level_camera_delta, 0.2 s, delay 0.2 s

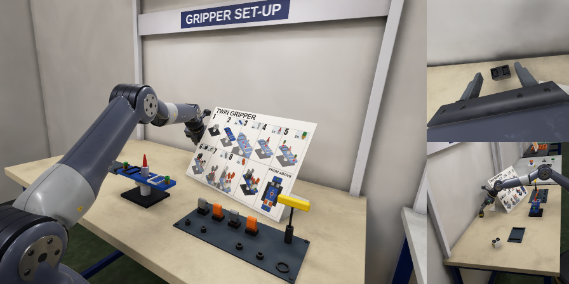R -30 293 1057, 25 73 64, 93 0 -37, 70. Base. Camera 373, 1 26 97, 100 -5 0

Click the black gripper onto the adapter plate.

R501507502499501500500 B500500500
